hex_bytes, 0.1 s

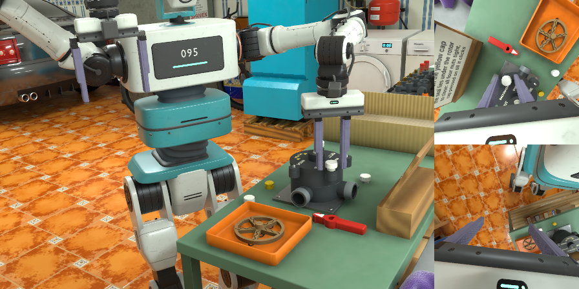R -247 220 1021, 0 100 0, 92 0 40, 128. L 233 416 977, 0 100 0, -100 0 2, 42. Camera 528, -2 34 94, 100 7 0

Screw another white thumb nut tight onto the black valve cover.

80080080080080080000080080078C800800701AB5
